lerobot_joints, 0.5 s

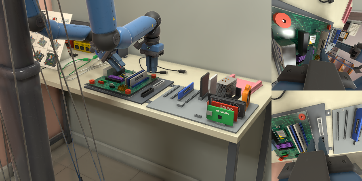R joints -2 0 95 1 -95 3, 440 -197 917, 0 1 -100, 0 -100 -1, 15. L joints -8 6 68 54 -74 -7, 446 -12 892, 0 -78 -62, 0 -62 78, 26. Torso joints 845. Base. Camera -798 -1001 1489, 74 53 -42, 58 -82 -3
{"right_j1.pos": -2.4, "right_j2.pos": 0.4, "right_j3.pos": 95.1, "right_j4.pos": 0.8, "right_j5.pos": -95.4, "right_j6.pos": 2.5, "right_grip.pos": 16, "left_j1.pos": -8.2, "left_j2.pos": 6.0, "left_j3.pos": 68.3, "left_j4.pos": 53.8, "left_j5.pos": -74.0, "left_j6.pos": -7.5, "left_grip.pos": 28, "t1.pos": 845.0, "forward.pos": 0.0, "left.pos": 0.0, "turn_left.pos": 0.0}

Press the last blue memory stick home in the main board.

{"right_j1.pos": 18.5, "right_j2.pos": 4.5, "right_j3.pos": 89.6, "right_j4.pos": 0.4, "right_j5.pos": -93.8, "right_j6.pos": -18.9, "right_grip.pos": 16, "left_j1.pos": -8.3, "left_j2.pos": 6.0, "left_j3.pos": 68.3, "left_j4.pos": 53.8, "left_j5.pos": -74.0, "left_j6.pos": -7.5, "left_grip.pos": 28, "t1.pos": 845.0, "forward.pos": -0.1, "left.pos": 0.0, "turn_left.pos": 0.0}
